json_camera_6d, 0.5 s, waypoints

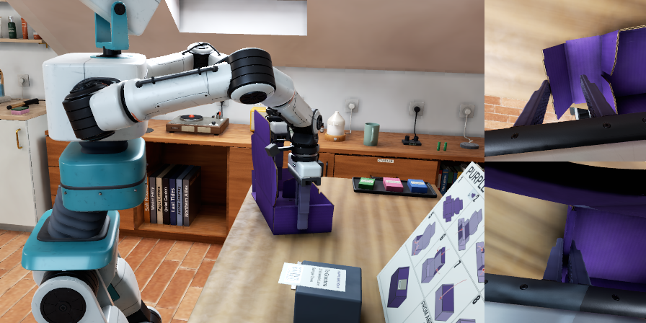R 148 153 1212, -1 96 27, -16 -27 95, 9. L 103 36 1501, -1 97 26, 16 26 -95, 56. Base. Camera 1350, 2 -96 -28
{"right": {"position": [0.148, 0.153, 1.212], "rotation": [-0.987, 0.036, -0.156, -0.160, -0.272, 0.949], "gripper": 0.009}, "left": {"position": [0.103, 0.036, 1.501], "rotation": [0.987, -0.027, 0.156, 0.157, 0.257, -0.953], "gripper": 0.056}, "base": [0.000, 0.000, 0.000]}

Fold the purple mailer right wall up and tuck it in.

{"right": {"position": [0.147, 0.166, 1.216], "rotation": [-0.987, 0.027, -0.158, -0.159, -0.277, 0.947], "gripper": 0.006}, "left": {"position": [0.105, 0.038, 1.495], "rotation": [0.987, -0.024, 0.159, 0.159, 0.277, -0.948], "gripper": 0.016}, "base": [0.000, 0.000, 0.000]}
